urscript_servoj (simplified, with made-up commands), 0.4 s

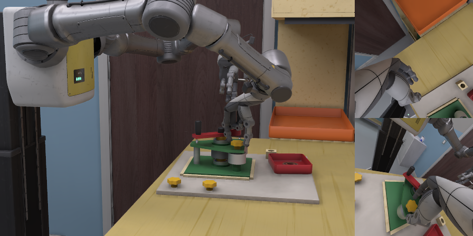R joints 94 39 -117 71 -22 68 62, 597 -67 113, -1 2 -100, -73 68 2, 29, tips 13 19 134, 16 82 135, 7 47 80, -11 43 71. L joints 44 71 -30 124 93 -99 148, 548 289 188, 0 -71 -71, 0 -71 71, 30, tips 15 -27 135, 26 -74 136, 7 -74 135, -11 -43 71. Torso joints 744. Base. Camera 675 -1395 411, -18 97 -18, 98 18 0
right: servoj([1.6481, 0.6893, -2.0359, 1.2427, -0.3822, 1.1879, 1.0763])
right: rq_move(183)
right: set_thumb([0.013, 0.019, 0.134])
right: set_index([0.016, 0.082, 0.135])
right: set_middle([0.007, 0.047, 0.080])
right: set_ring([-0.011, 0.043, 0.071])
left: servoj([0.7593, 1.2400, -0.5203, 2.1559, 1.6146, -1.7196, 2.5767])
left: rq_move(181)
left: set_thumb([0.015, -0.027, 0.135])
left: set_index([0.026, -0.074, 0.136])
left: set_middle([0.007, -0.074, 0.135])
left: set_ring([-0.011, -0.043, 0.071])
set_torso([0.744])
set_base([0.000, 0.000, 0.0000])

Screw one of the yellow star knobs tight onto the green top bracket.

right: servoj([1.6982, 0.4364, -2.0739, 0.9652, -0.6335, 1.6625, 0.4083])
right: rq_move(184)
right: set_thumb([0.014, 0.020, 0.134])
right: set_middle([0.006, 0.047, 0.079])
left: servoj([0.7587, 1.2404, -0.5197, 2.1570, 1.6154, -1.7189, 2.5771])
left: set_thumb([0.015, -0.028, 0.135])
left: set_ring([-0.011, -0.044, 0.070])
set_base([0.000, 0.000, 0.0001])
